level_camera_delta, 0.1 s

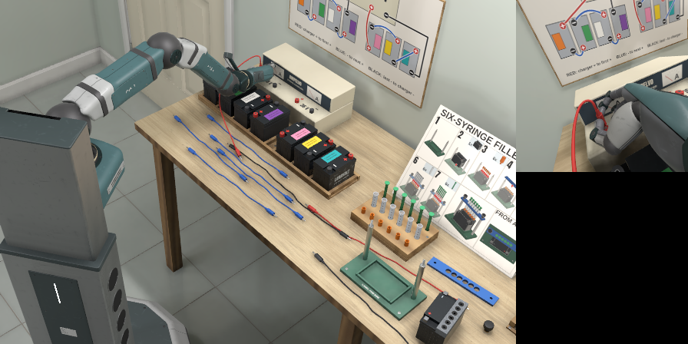R 35 1343 1948, -1 48 88, 100 -8 5, 0, tips 20 35 105, 23 55 108, 6 45 63. Base. Camera 2226, 1 68 73, 100 -2 0

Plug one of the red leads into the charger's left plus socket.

R501501500500500500499t501516491i499484488m500500500 B500500500
